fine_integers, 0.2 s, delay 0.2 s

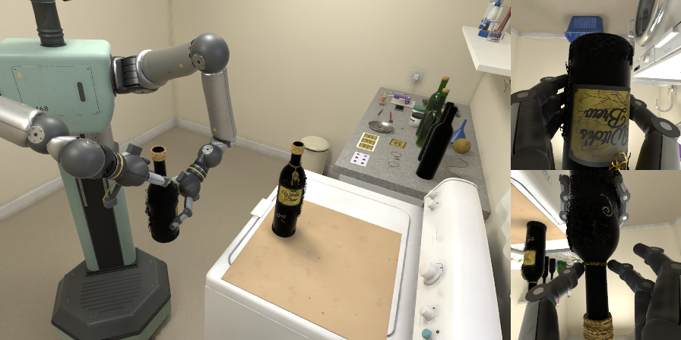R 471 252 241, -52 59 -61, -75 -66 0, 31, tips 0 -25 145, 23 58 147, 0 24 149, -23 58 147. L 463 254 98, 54 -69 -48, 79 62 -1, 67, tips 0 45 145, 23 -41 147, 0 -39 146, -23 -35 147. Camera 1198 233 731, -78 31 -54, 31 95 8
47053,25229,24089,-23126,10416,11318,3144,0,-2495,14488,2303,5802,14673,0,2420,14921,-2303,5801,14673,46329,25390,9842,9249,19088,-5575,6654,0,4525,14491,2303,-4119,14670,0,-3899,14648,-2303,-3502,14665

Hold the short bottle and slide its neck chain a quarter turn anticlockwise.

47230,25492,24071,-24834,7772,12085,2794,0,-2513,14483,2303,5795,14681,0,2056,14843,-2303,5795,14681,46275,25403,9967,9275,19046,-5523,5121,0,2466,14276,2303,-2741,14536,0,-2529,14445,-2303,-2547,14524
